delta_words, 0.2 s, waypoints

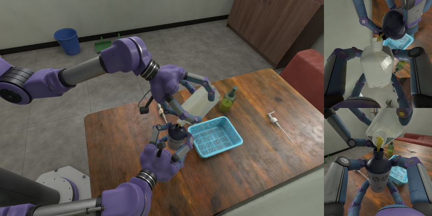R 68 562 277, 50 27 82, 51 68 -53, 83, tips 0 -52 179, 53 1 179, 1 51 178, -50 0 178. L 128 442 338, 79 58 -21, -60 80 -5, 98, tips 0 59 179, 60 -4 178, 4 -58 178, -59 4 178. Camera 1471, 3 80 59, 100 -3 0

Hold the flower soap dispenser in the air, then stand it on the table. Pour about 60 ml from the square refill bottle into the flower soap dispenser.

R right 0 close 15t501511497i484491496m492486496r512508496 L left 1 close 15t500489498i484504497m496515497r516496497
